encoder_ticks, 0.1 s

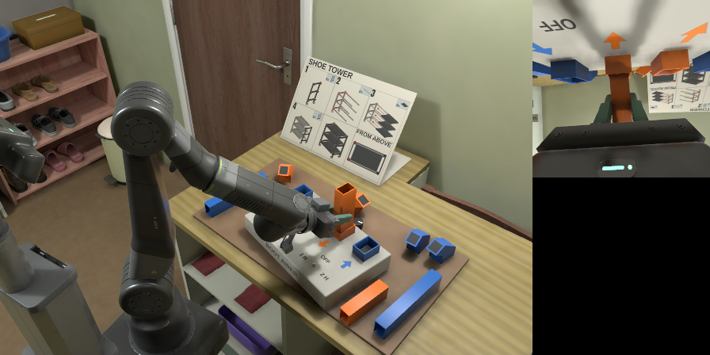R joints 51 17 110 110 27 56, 453 -298 139, 84 -36 -42, 39 92 0, 30. Torso joints 393. Base. Camera -361 -626 956, 65 44 -62, 53 -85 -5
2624,2242,3298,3296,2350,2683,30,393,0,0,2048

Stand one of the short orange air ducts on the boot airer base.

2635,2270,3311,3354,2373,2609,1,392,0,0,2048
